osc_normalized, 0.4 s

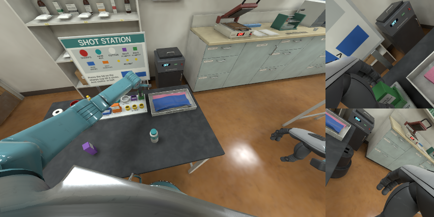R 357 -377 203, 0 0 -100, 100 -1 0, 62, tips 15 8 124, 21 86 125, 4 85 125. L 659 302 66, 2 1 -100, -93 -38 -2, 42, tips 15 -18 125, 21 -75 126, 4 -76 126. Base. Camera 125 17 608, 61 14 -78, 22 -98 0

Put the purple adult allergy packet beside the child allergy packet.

[0.000, 0.000, 0.000, 0.000, 0.000, 0.000, -0.31, 0.000, 0.000, 0.000, 0.000, 0.000, 0.000, 0.000, 0.000, 0.000, -0.001, -0.001, 0.083, 0.000, 0.000, 0.000, 0.11, 0.000, 0.000, 0.000, 0.000, -0.007, 0.000, 0.000, 0.000, 0.000, 0.000, 0.000, 0.000]
